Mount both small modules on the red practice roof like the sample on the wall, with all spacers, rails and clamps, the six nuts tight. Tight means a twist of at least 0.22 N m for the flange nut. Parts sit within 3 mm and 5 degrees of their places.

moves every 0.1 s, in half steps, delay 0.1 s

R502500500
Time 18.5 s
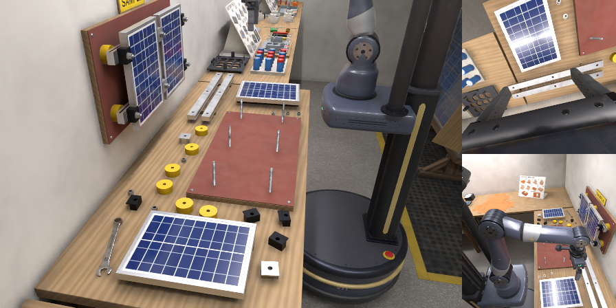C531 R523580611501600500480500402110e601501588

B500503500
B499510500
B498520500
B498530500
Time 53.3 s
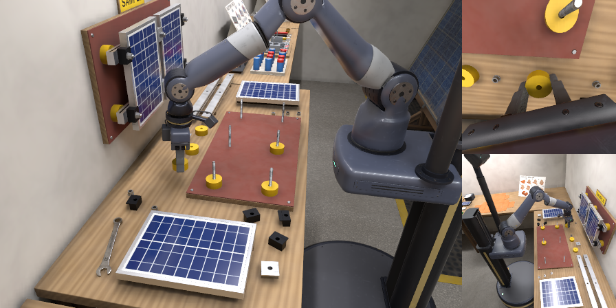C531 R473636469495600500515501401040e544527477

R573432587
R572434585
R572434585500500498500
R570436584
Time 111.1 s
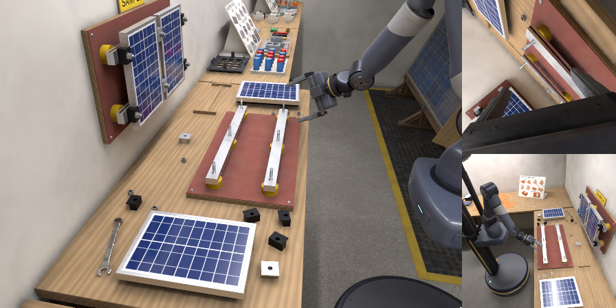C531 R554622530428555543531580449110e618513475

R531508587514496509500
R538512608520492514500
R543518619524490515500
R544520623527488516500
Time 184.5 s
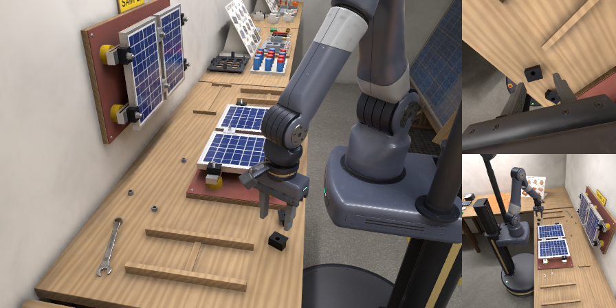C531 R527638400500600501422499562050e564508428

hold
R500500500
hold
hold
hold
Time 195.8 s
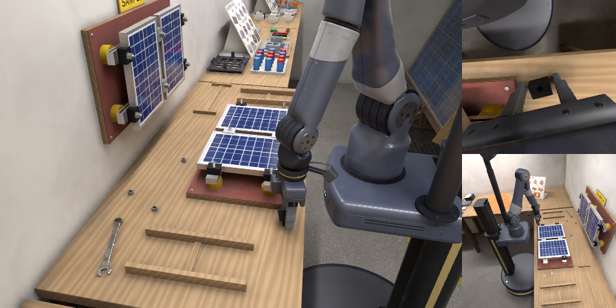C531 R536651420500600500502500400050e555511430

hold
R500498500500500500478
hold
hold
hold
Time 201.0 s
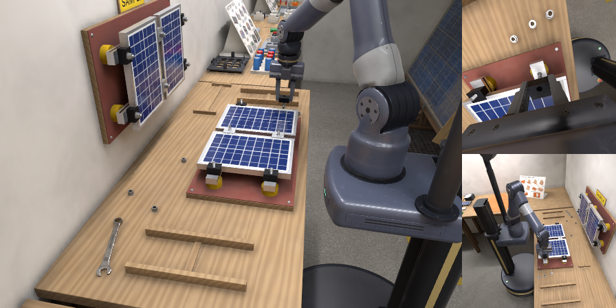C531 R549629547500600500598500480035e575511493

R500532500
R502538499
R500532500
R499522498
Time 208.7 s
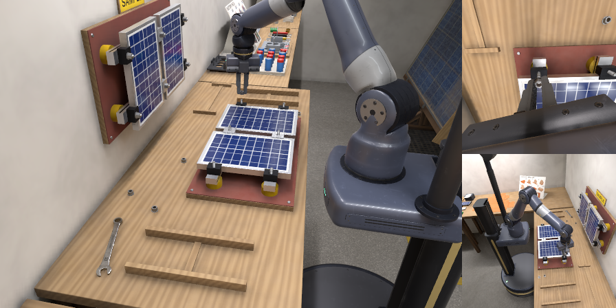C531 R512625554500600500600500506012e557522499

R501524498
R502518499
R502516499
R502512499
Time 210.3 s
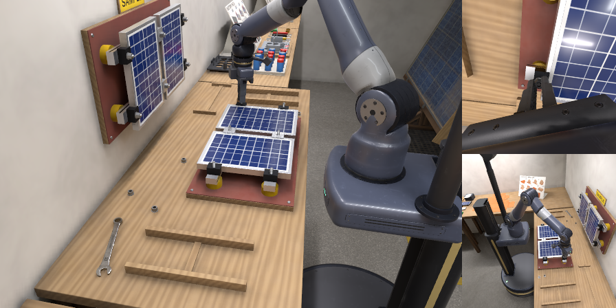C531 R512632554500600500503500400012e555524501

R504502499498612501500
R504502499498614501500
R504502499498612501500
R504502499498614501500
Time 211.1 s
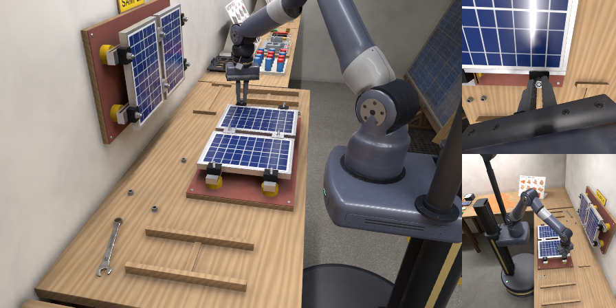C531 R512632554500600500400500508012e555524501

R504504499498612501500
R504502499498614501500
R502502499498614501500
R502502499498614501500
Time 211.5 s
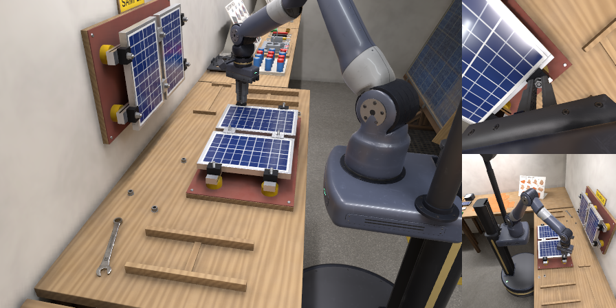C531 R512632554500600500440500580012e555524501

R501502498500612500500
R502502499500612500500
R502502499498614501500
R502502499498612501500
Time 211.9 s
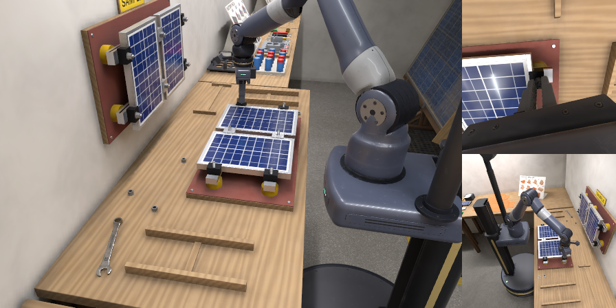C531 R512632554500600500519500598012e555524501

R502502499500606500500
R502502499500566500500
R502502499500524500500
hold
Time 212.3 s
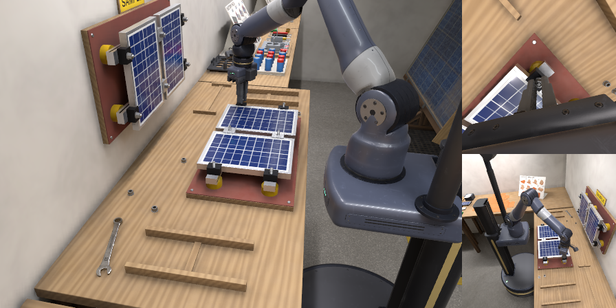C531 R512632554500600500564500577012e555524501

hold
R502500499
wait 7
R502500499500500500510
R502500499500498500508
R502502499500488500500
R502502499500450500500
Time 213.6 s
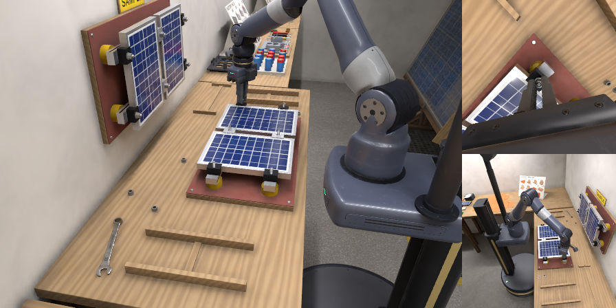C531 R512632554500600500561500579012e555524501

R502500499500408500500
R502496499502390499500
R502494499502384499500
R500496500500384500500
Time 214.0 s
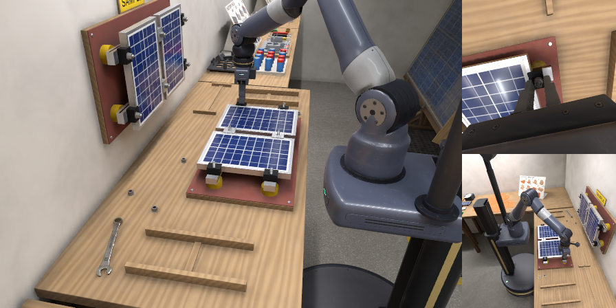C531 R512632554500600500490500599020e556524500

R500498500500384500500
R502500499501386502500
R501500498501386502500
R499498498500386500500
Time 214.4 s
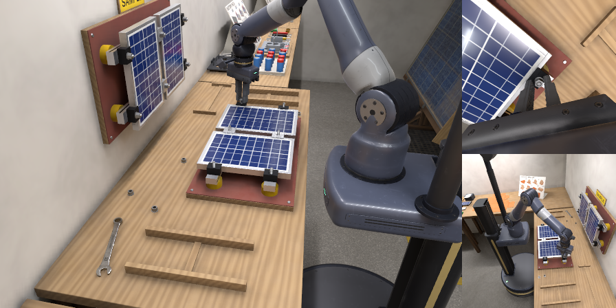C531 R512632554499600500417500556020e556524501

R500498500502384499500
R502500499502386499500
R502500499500384500500
R500498500500386500500
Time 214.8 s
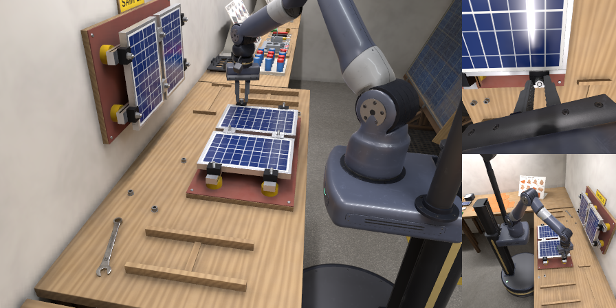C531 R512632554500600500404500473020e556524501

R502498499502386499500
R501498498502386499500
R501500498500386500500
R500500500500384500500
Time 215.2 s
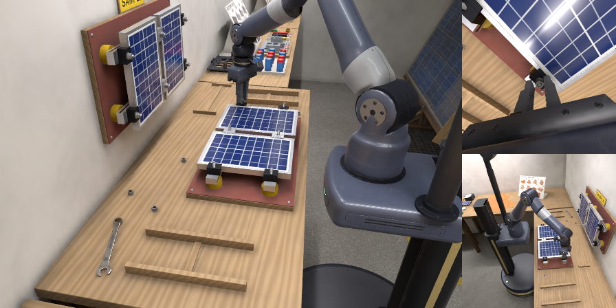C531 R512632554500600500458500409020e555524501

R500498500500384500500
R501498498500386500500
R501498498501384502500
R502498499502386501500
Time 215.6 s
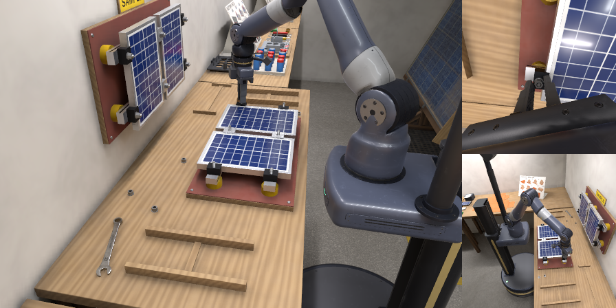C531 R512631554500600499543499410020e556524501

R502500499502386499500
R502500499502386499500
R500500500500392500500
R502498499500432500500
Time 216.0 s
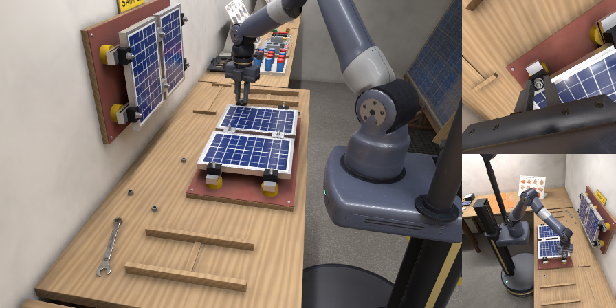C531 R512632554500600500596500472020e555524501

hold
R502498499500496500500
hold
hold
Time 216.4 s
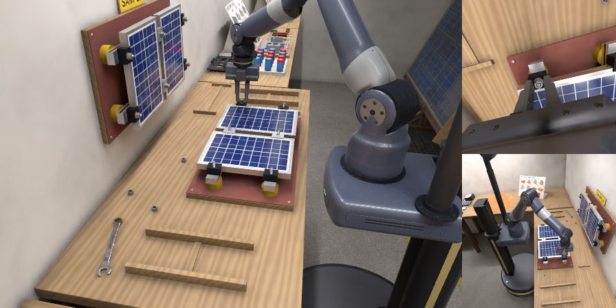C531 R512632554500600499599500483020e555524501

R499498498501504502480
R499498498500512500500
R502500499500550500500
R502500499500592500500
R502500499500612500500
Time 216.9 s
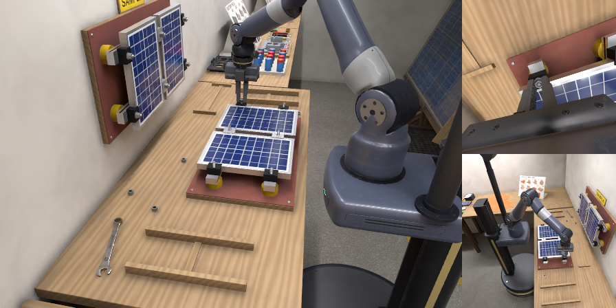C531 R512631554500600500590500457012e555524501

R502500499500614500500
R502500499500614500500
R502500499498614501500
R502500499498618501500
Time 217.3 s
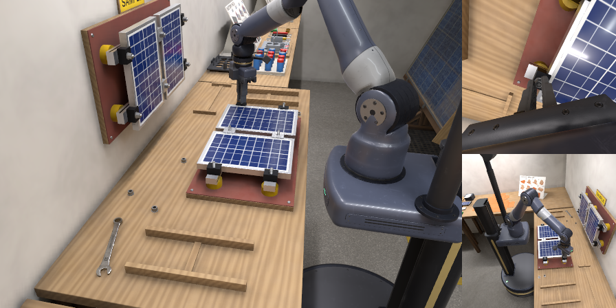C531 R512632554500600500516500401012e556524501

R502500499498616501500
R502500499498616501500
R502500499498614501500
R502500499498614501500
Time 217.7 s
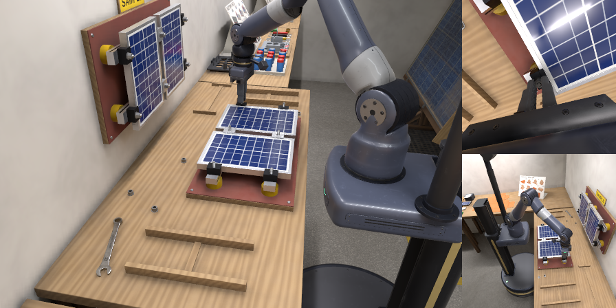C531 R512632554500600500443500418012e556524501

R502500499498616501500
R502500499498614501500
R502500499498616501500
R502500499498614501500
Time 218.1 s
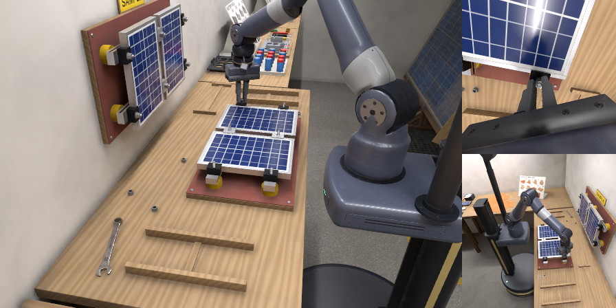C531 R512632554500600500400500491012e556524501

R502500499498616501500
R502500499498616501500
R502500499500614500500
R502500499500614500500
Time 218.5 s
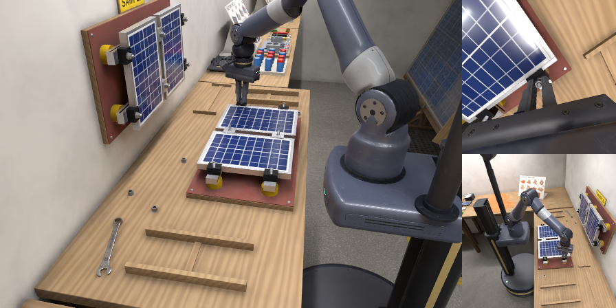C531 R512632554499600500429500570012e555524501

R502500499498616501500
R502500499498616501500
R502500499500614500500
R502500499500614500500
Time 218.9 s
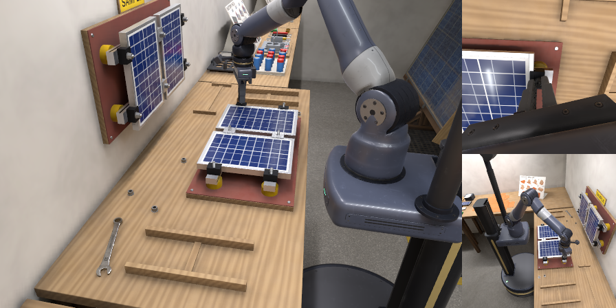C531 R512632554499600500508500600012e555524501

R502500499498608501500
R502500499498568501500
hold
R502500499500504500500
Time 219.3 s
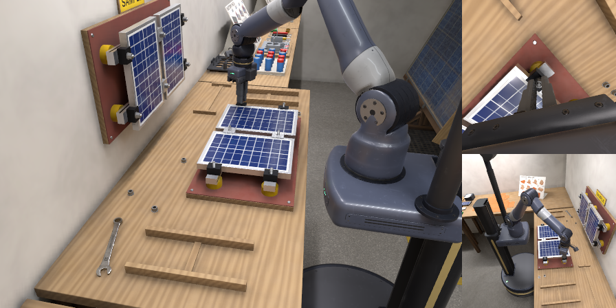C531 R512632554499600500565501576012e556524501

hold
hold
R502500499499496498510
R502500499499488498508
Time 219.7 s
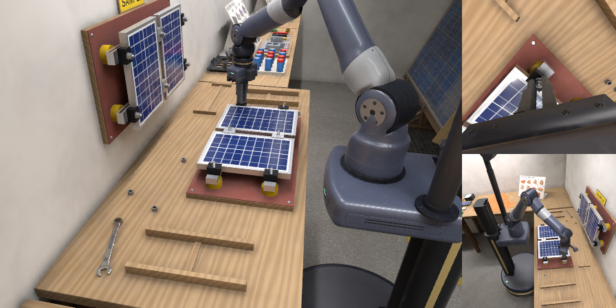C531 R512632554499600500565500576012e555524501

R502500499500450500500
R502498499501408502500
R502496499500386500500
R501498498502384499500
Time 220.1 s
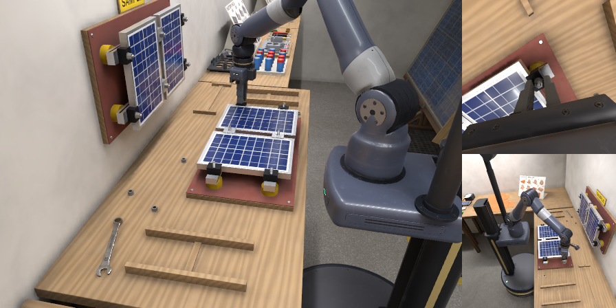C531 R512632554500600500523501597020e555524501

R499500498502386501500
R500498500500386500500
R502498499500384500500
R502500499500386500500
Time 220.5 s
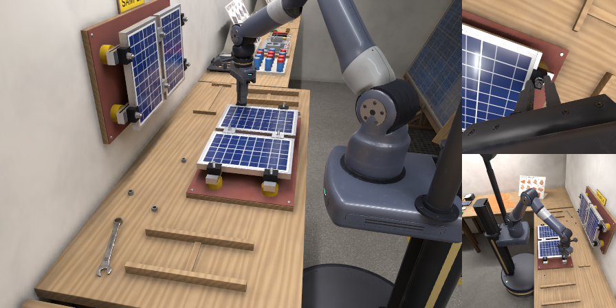C531 R512632554500600500440500580020e555524501

R502498499500386500500
R501498498500386500500
R501498498502384501500
R500500500502386501500
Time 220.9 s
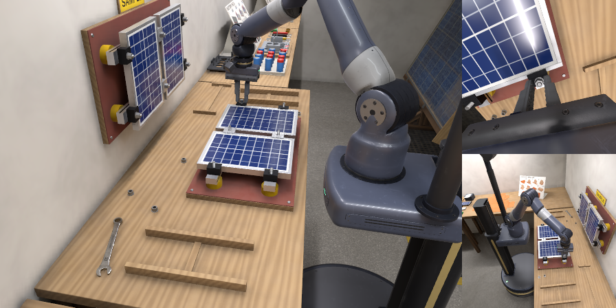C531 R512632554499600500400499494020e556524501

R500500500500386500500
R502500499499386498500
R502498499502386499500
R501498498502386501500
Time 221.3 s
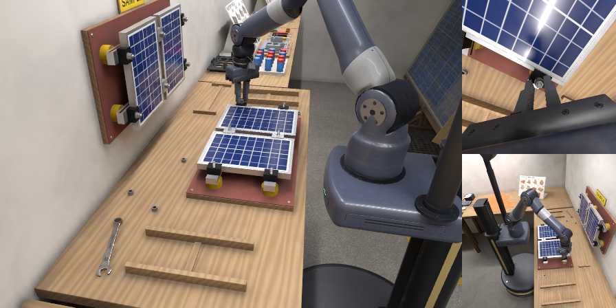C531 R512632554500600499432500427020e555524501

R501498498500386500500
R502498499500384500500
R500500500502386499500
R502500499502386499500
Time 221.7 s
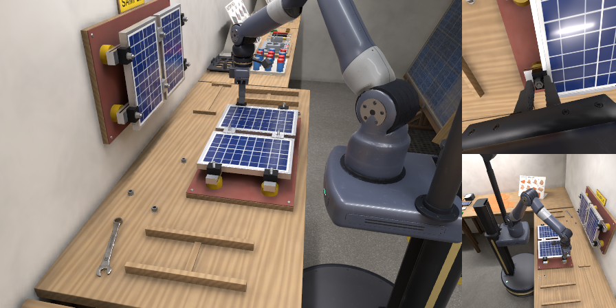C531 R512632554500600499511499401020e555524501

R501498498500386500500
R502498499500384500500
R500498500502386499500
R500500500502392501500
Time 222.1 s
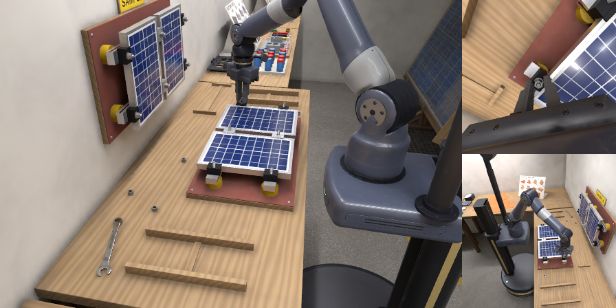C531 R512632554500600500589500454020e555524501

R501500498501434502500
R502498499500476500500
R502498499
R502500499500500500500
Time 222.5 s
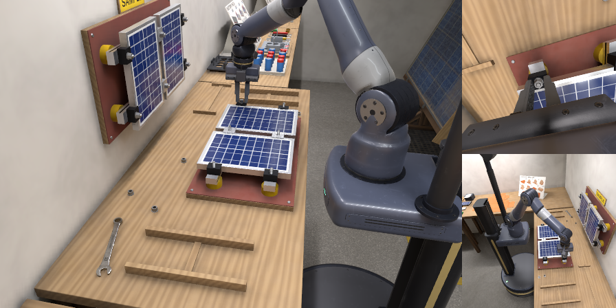C531 R512632554500600500598500482020e555524501

hold
R499498498500500500480
R499498498500502500500
R502498499500512500500
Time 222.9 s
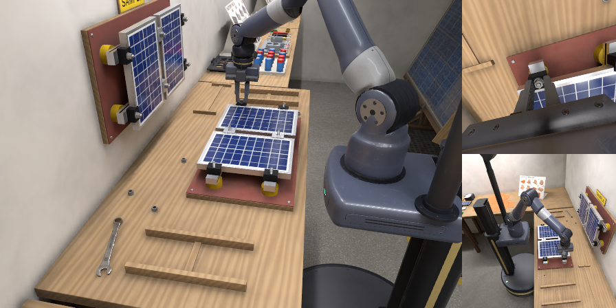C531 R512632554500600500598500481013e555524501

R502498499500552500500
R502498499500592500500
R502498499500612500500
R502498499498616501500
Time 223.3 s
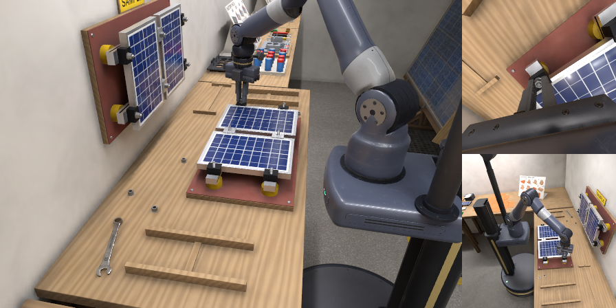C531 R512632554500600500572500431012e555524501

R502498499498616501500
R502498499498612501500
R502498499500614500500
R502498499498614501500
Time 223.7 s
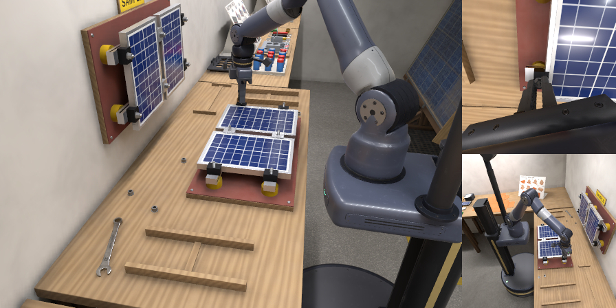C531 R512632554500600500482500402012e555524501

R502498499498614501500
R502498499498616501500
R502498499498616501500
R502498499498616501500
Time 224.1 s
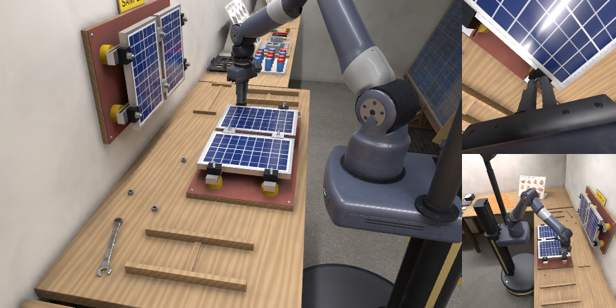C531 R512632554499600500420499440012e555524501

R502498499498616501500
R502498499498614501500
R502498499498614501500
R502498499500614500500
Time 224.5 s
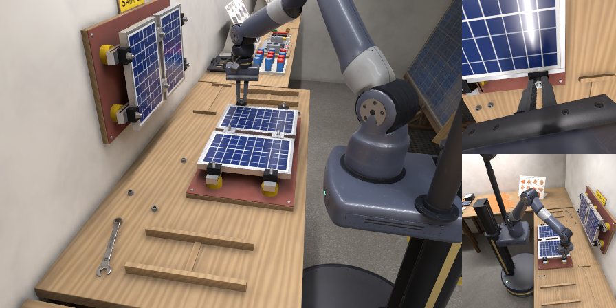C531 R512632554499600500403500524012e555524501

R502498499500614500500
R502498499498614501500
R502500499498616501500
R502500499498616501500
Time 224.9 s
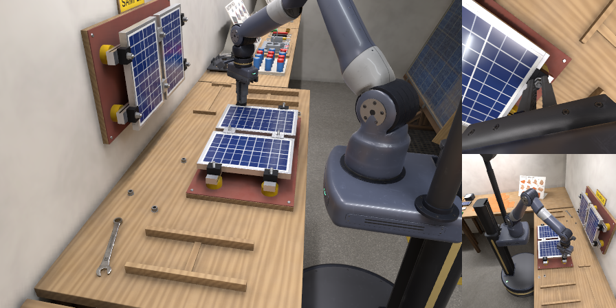C531 R512632554499600500455500589012e555524501

R502500499500616500500
R502500499500614500500
R502498499498614501500
R502498499498606501500
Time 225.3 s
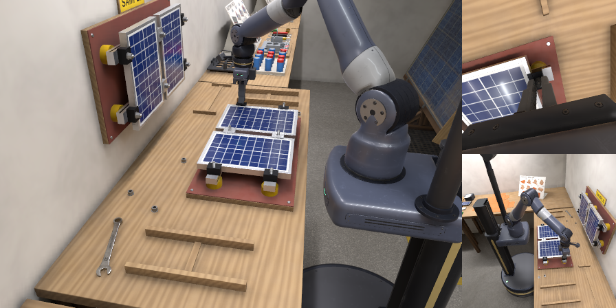C531 R512632554499600500539500592012e555524501

R502498499500566500500
R502498499500524500500
hold
hold
